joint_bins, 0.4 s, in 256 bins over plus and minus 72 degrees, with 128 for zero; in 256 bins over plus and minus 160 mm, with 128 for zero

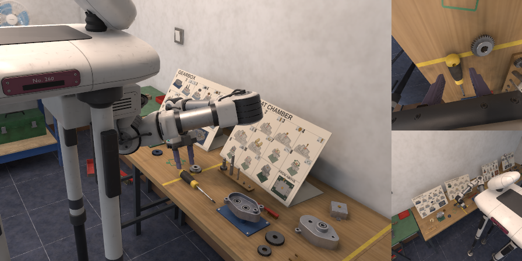R joints 39 105 -101 139 -85 91 8, 520 75 65, 0 -34 -94, 100 0 0, 50. Torso joints 668. Base. Camera -163 -848 753, 56 71 -43, 80 -60 6

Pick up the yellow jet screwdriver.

129 124 117 129 117 124 129 104 128 128 128 128
